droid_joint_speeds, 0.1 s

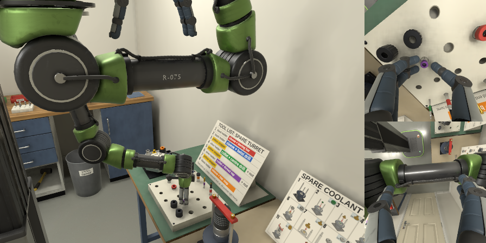R joints 0 79 130 0 111 0, 258 -223 1616, 0 0 -100, 100 0 0, 126, tips 0 -75 146, 12 74 147, -12 74 147. L joints -23 6 74 -41 -75 -93, 499 120 865, 0 0 -100, 57 82 0, 22, tips 0 20 145, 12 -20 146, -12 -19 146. Torso joints 812. Base. Camera 85 -691 1639, 41 82 -39, 90 -44 0

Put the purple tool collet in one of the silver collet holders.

[0.00, 0.00, 0.00, 0.00, 0.00, 0.00, 0.00, 0.000, 0.000, 0.000, 0.000, 0.000, 0.000, 0.000, 0.000, 0.000, 0.02, 0.02, -0.04, 0.00, 0.03, 0.00, 0.82, 0.000, 0.000, 0.000, 0.000, 0.000, 0.000, 0.000, 0.000, 0.000, 0.000, 0.000, 0.000, 0.00]
